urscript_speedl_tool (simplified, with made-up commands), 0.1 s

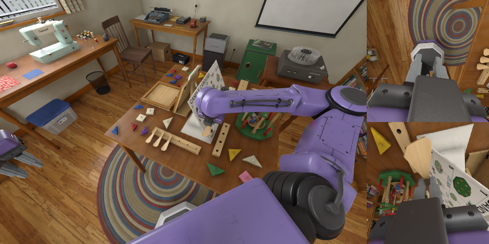R 125 458 370, 21 90 39, -90 1 44, 11. L -444 378 131, 0 100 0, 61 0 80, 27. Base. Camera 1429, 0 79 62, 100 0 0

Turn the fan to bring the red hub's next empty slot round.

right: speedl(in_tool([-0.122, -0.189, 0.019, 0.00, 0.00, 0.00]), a=5)
right: rq_move(239)
left: speedl(in_tool([0.000, 0.000, 0.000, 0.00, 0.00, 0.00]), a=5)
left: rq_move(182)
set_base([0.000, 0.000, 0.00])
